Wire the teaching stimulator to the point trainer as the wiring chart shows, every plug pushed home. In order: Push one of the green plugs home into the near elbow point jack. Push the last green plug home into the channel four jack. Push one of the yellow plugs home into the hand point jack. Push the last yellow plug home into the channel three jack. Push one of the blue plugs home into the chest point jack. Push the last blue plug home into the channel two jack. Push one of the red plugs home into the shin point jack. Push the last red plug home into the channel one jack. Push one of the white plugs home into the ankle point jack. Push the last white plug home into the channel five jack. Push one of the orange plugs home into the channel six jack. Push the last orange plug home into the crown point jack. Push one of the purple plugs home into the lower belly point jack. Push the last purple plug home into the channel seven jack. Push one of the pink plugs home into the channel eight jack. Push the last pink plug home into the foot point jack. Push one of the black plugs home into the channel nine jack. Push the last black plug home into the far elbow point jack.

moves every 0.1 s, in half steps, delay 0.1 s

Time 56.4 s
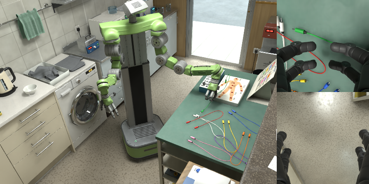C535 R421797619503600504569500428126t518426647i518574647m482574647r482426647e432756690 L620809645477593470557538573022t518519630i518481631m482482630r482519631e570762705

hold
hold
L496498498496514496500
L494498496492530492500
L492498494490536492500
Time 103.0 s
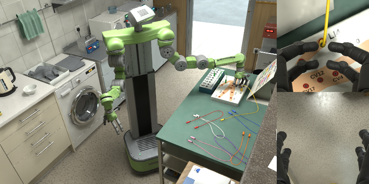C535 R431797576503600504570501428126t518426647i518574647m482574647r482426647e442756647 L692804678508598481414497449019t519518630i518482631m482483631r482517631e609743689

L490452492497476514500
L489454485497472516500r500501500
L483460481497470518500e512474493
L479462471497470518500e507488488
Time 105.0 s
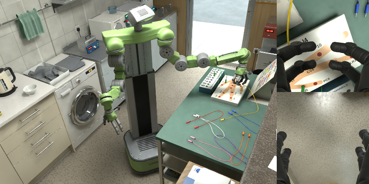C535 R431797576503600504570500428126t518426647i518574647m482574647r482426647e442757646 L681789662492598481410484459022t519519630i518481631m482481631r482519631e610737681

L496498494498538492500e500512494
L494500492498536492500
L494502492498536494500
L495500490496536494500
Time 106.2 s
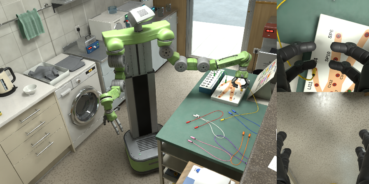C535 R431797576503600504570500428126t518426647i518574647m482574647r482426647e442757647 L678791654491598484410499544022t519519630i518481631m482481631r482519631e609744677

L491502482496536494500
L489502481498536494500
L489502481498536494500
L489504479498538494500
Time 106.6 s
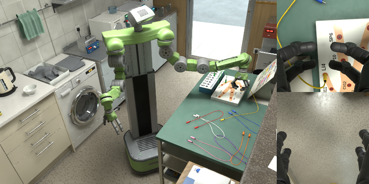C535 R431797576503600504570500428126t518426647i518574647m482574647r482426647e442757647 L677792649491598484426504567022t519519630i518481631m482481631r482519631e608746674

L487504477498538494500
L487504477498538494500
L487502477496536496500
L485502477496536496500
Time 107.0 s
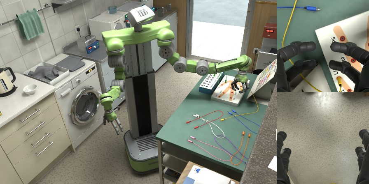C535 R431797576503600504570500428126t518426647i518574647m482574647r482426647e442757647 L674793644491598485449508585022t519519630i518481631m482481631r482519631e607748671

L485504479498538494500
L485504477498538494500
L485504475498536494500
L485504475498536494500
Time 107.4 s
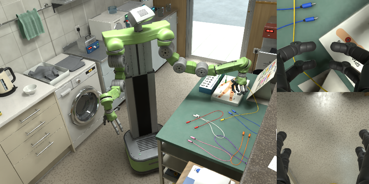C535 R431797576503600504570500428126t518426647i518574647m482574647r482426647e442757647 L672795639492599486475511596022t519519630i518481631m482481631r482519631e605751669

L483504475498538496500
L481504475498538496500
L481504477496536496500
L481504475496536496500
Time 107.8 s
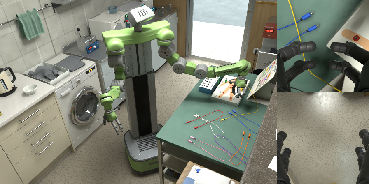C535 R431797576503600504570500428126t518426647i518574647m482574647r482426647e442757647 L668796633491599487504513599022t519519630i518481631m482481631r482519631e603753666

L483504477498534496500
L489502487500522496500
hold
hold
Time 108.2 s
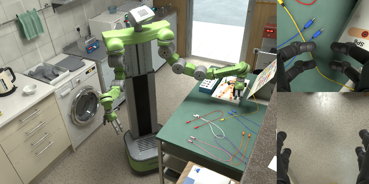C535 R431797576503600504570500428126t518426647i518574647m482574647r482426647e442757647 L666797630491599488521513597022t519519630i518481631m482481631r482519631e602754664

L498498502
L496498500498502500500
L491500490498516500500
L483504479498530498500
L481504475498536496500
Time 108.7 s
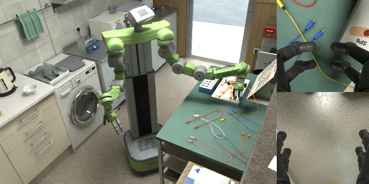C535 R431797576503600504570500428126t518426647i518574647m482574647r482426647e442757647 L665798627490599488533514593022t519519630i518481631m482481631r482519631e601755663

L479504475498538494500
L479504477498538494500
L479506477498538496500
L479506477496538496500
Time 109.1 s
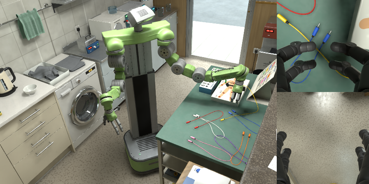C535 R431797576503600504570500428126t518426647i518574647m482574647r482426647e442757647 L661799622491599490559514580022t519519630i518481631m482481631r482519631e599757660

L479504477496538496500
L479504479498538496500
L479504479498538496500
L479506479498536496500
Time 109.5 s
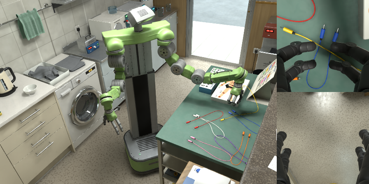C535 R431797576503600504570500428126t518426647i518574647m482574647r482426647e442757647 L656801617491599490580513559022t519519630i518481631m482481631r482519631e596759658

L479506479498536498500
L479506481496538498500
L479504481496538496500
L479504483498536496500
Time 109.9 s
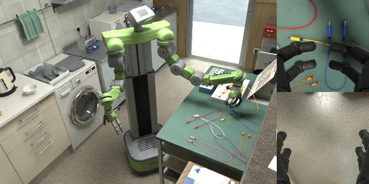C535 R431797576503600504570500428126t518426647i518574647m482574647r482426647e442757647 L652803611491599491595512530022t519519630i518481631m482481631r482519631e594761656

L479504485498536496500
L479506485498538498500
L481506485498538498500
L481504485496538498500
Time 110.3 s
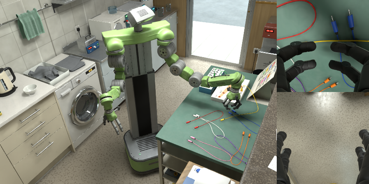C535 R431797576503600504570500428126t518426647i518574647m482574647r482426647e442757647 L648804608490599492599510505022t519519630i518481631m482481631r482519631e592763654

L481506487496538498500
L481506487498536496500
L483504487498536496500
L482504491498538498500
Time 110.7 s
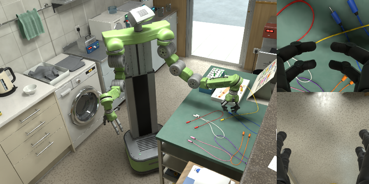C535 R431797576503600504570500428126t518426647i518574647m482574647r482426647e442757647 L644806605491599493597508476022t519519630i518481631m482481631r482519631e590765652

L482504491496538498500
L482504491496538498500
L484504493498536498500
L486504495498536498500
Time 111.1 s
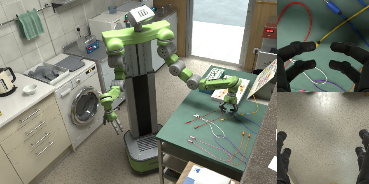C535 R431797576503600504570500428126t518426647i518574647m482574647r482426647e442757647 L641807603490599494586506449022t519519630i518481631m482481631r482519631e588766652

L486504495498538498500
L486504495496538498500
L488504497496536498500
L488504499498536498500
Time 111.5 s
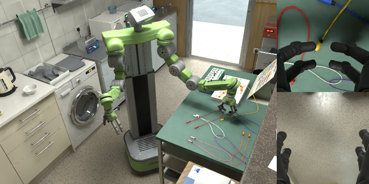C535 R431797576503600504570500428126t518426647i518574647m482574647r482426647e442757647 L638809602490599495565503424022t519519630i518481631m482481631r482519631e587768651

L490504500498538498500
L490504500498538498500
L492504502496538498500
L494504504496536500500
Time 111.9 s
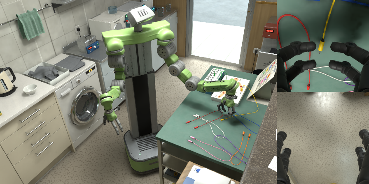C535 R431797576503600504570500428126t518426647i518574647m482574647r482426647e442757647 L637810601490599496544500410022t519519630i518481631m482481631r482519631e585769651

L494506504498532500500
L496502504500520498500
hold
hold
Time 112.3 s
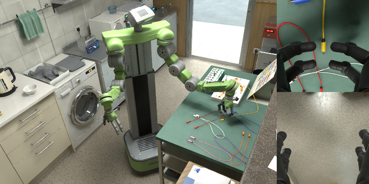C535 R431797576503600504570500428126t518426647i518574647m482574647r482426647e442757647 L636811602490599497529500404022t519519630i518481631m482481631r482519631e585769651

hold
L488514497498498506500e496492502
L478528493495498512500e494494504
L476532493495498512500e494502504
L480532495496498510500e500506502
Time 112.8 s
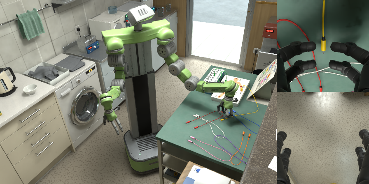C535 R431798576503600504570501428126t518426647i518574647m482574647r482426647e442756647 L633815601485599495530500405022t519519630i518481631m482481631r482519631e584769652

L486528495496496510500e502502502
L490526498496496510500e504500500
L492524500496498510500e508498500
L496520502498498510500e508498500
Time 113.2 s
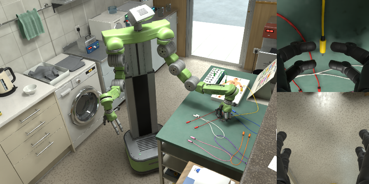C535 R431798576503600504570500428126t518426647i518574647m482574647r482426647e442756647 L630823599476597492532500405022t519519630i518481631m482481631r482519631e585769652

L498510500
hold
L496502502498500500500i500499501
hold
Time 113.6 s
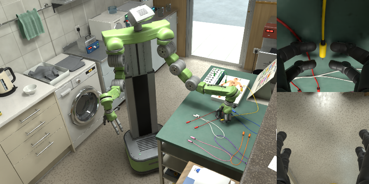C535 R431797576503600503570500428126t518426647i518574647m482574647r482426647e442756647 L630824599474596491533500406021t519519630i518482630m482481631r482519631e586769652

Lt500500501
Lt500498501i500502501m500503500r500497500
Lt500495501i500504501m500505500r500495500
Lm500505500r500495500
Li500504501m500505500r500495500
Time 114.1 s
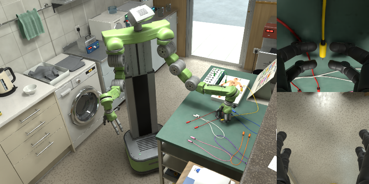C535 R431797576503600504570500428126t518426647i518574647m482574647r482426647e442756647 L630824599474596490533499406015t519515630i518484630m482484631r482516631e586769652

Lt500498501i500504501m500505500r500495500
Lt500498501i500504501m500505500r500495500
Lt500497501i500504501m500505500r500495500
L498502502t500502500i500499500m500505500r500495500
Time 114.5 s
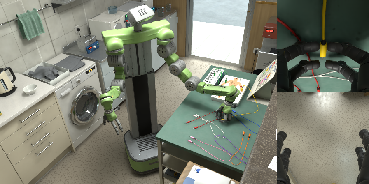C535 R431797576503600504570500428126t518426647i518574647m482574647r482426647e442756647 L630824599474596490533499406009t519513631i518488631m482490631r482510631e586769652

Lm500505500r500495500
Lt500498499i500504498m500503498r500497498
Lt500494497i500510496m500507494r500493494
Lt500490496i500515493m500512491r500488491
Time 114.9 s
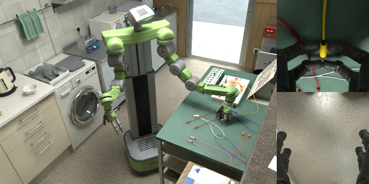C535 R431798576503600504570500428126t518426647i518574647m482574647r482426647e442756647 L630824599474596490533499406007t519512630i518489630m482494630r482506630e586769652

Lt500490495i500515492m500513491r500488491
L498492502t500490495r500487492
L498484502i500515492
L498474502t500492496i500513493m500511494r500489494
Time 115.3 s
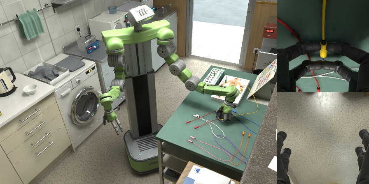C535 R431797576503600504570500428126t518426647i518574647m482574647r482426647e442756647 L630823599474596490533499406005t519511630i518490630m482494629r482506629e586769652

L498466502t500495498i500509496m500507497r500494497
L498458502t500496498i500507496m500505497r500495497
L498454502r500495497
L500468502i500508495m500506496
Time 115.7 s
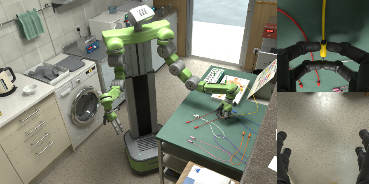C535 R431797576503600504570500428126t518426647i518574647m482574647r482426647e442756647 L630814599474596490533499406006t519512630i518489631m482494630r482506629e586767652

Lt500494497i500510495m500508496r500493496
hold
Lt500496497i500507496m500505497r500495497
hold
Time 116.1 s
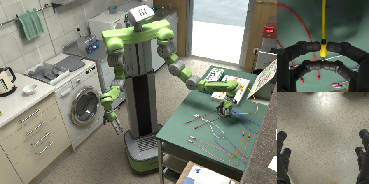C535 R431797576503600504570500428126t518426647i518574647m482574647r482426647e442756647 L630813599474596490533499406006t519512631i518490631m482494630r482506630e587766652

L498498502500496498500
L498498500500482494500
L502500498499472488500
L506500498497468486500
